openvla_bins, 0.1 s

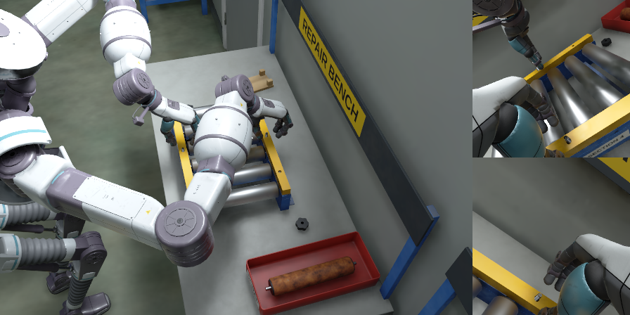R 104 -79 1470, 1 64 77, 96 -22 16, 37, tips 22 29 153, 34 86 155, 9 87 154. L -168 -57 1452, 0 64 77, -98 16 -13, 39, tips 22 -28 153, 34 -88 155, 9 -88 154. Base. Camera 1224, -1 -64 -77

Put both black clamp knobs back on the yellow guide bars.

133 137 116 128 122 120 102 128 125 128 128 131 128 128 130 128 127 112 137 128 131 131 107 128 131 128 128 125 128 128 125 128 128 128 128
